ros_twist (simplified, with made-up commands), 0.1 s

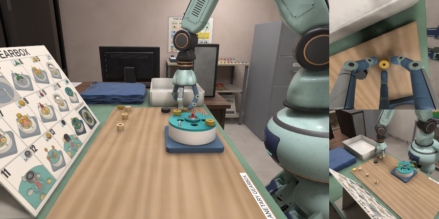R 364 -94 32, -1 0 -100, -78 63 1, 36, tips 0 -26 147, 22 13 147, -22 13 146. Base. Camera 286 726 288, 18 -93 -31, -98 -19 1

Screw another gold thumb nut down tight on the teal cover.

twist: {linear: {x: 0.003, y: -0.001, z: -0.019}, angular: {x: 0.00, y: 0.00, z: 0.00}}
gripper: {position: 0.028}
thumb: {thumb_x: 0.000, thumb_y: 0.000, thumb_z: 0.000}
index: {index_x: 0.000, index_y: 0.000, index_z: 0.000}
middle: {middle_x: 0.000, middle_y: 0.000, middle_z: 0.000}
cmd_vel: {linear: {x: 0.000, y: 0.000}, angular: {z: 0.00}}
